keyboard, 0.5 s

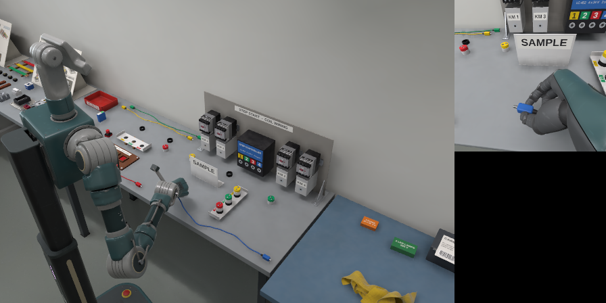R -254 1184 1292, -43 78 45, 75 3 66, 1, tips 15 36 124, 15 61 125, 6 44 64, -10 41 57, -21 41 52. Base. Camera 1255, -1 61 80, 100 2 0

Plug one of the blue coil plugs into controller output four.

> d78 r80 s14 k1 e20 j2 x1 thumb 3 14 -8 index 3 -15 -8 middle 0 1 -1 ring 0 2 -1
